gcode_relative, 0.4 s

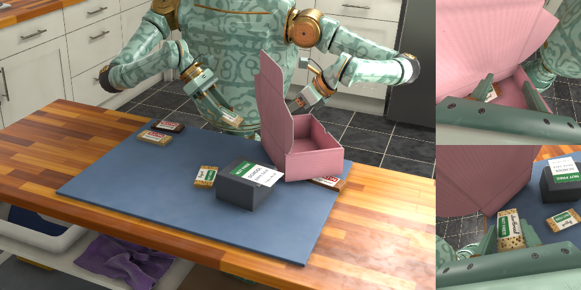R 389 84 141, 1 72 -70, 100 -1 1, 50. L 340 261 153, -4 -72 -69, -100 8 -2, 62. Base. Camera 1703 591 774, -82 -33 -47, -38 93 1

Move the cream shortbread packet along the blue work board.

T1 G91 G1 X0.0 Y0.0 Z0.0 A0.0 B0.0 C0.0 S46.8
T2 G91 G1 X-19.7 Y36.1 Z-0.3 A3.4 B-1.1 C-19.2 S52.3
